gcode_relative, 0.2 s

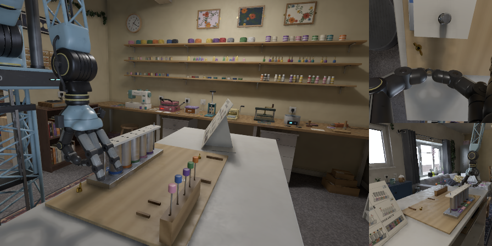R 544 -30 117, 1 -1 -100, 100 8 1, 7, tips 0 -18 158, 30 109 170, 0 12 160, -30 101 173. Base. Camera 1042 -391 369, -42 88 -21, 90 44 5

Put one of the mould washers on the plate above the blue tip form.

G91 G1 X0.9 Y28.8 Z31.2 A0.0 B0.0 C0.0 S0.0
